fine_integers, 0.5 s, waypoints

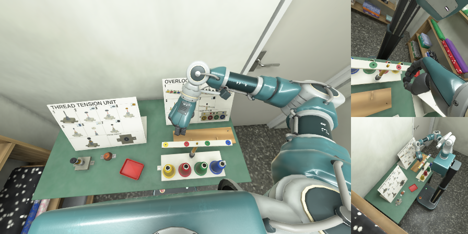R 330 -60 292, 1 0 -100, -84 54 0, 15, tips 15 31 124, 24 61 125, 6 61 125, -10 42 56, -22 42 51. Base. Head -5 60. Camera 120 -9 758, 49 -4 -87, -9 -100 0
33038,-5985,29206,-14965,27560,-8,1477,1462,3141,12392,2365,6104,12496,606,6131,12499,-984,4210,5594,-2206,4235,5088,0,0,0,-866,10489

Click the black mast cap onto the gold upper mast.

27299,-11239,29375,-15550,27305,-1,19,1544,4235,12096,2287,5623,12358,562,5669,12265,-994,4229,5582,-2139,4154,5154,-3,10,0,-858,10470
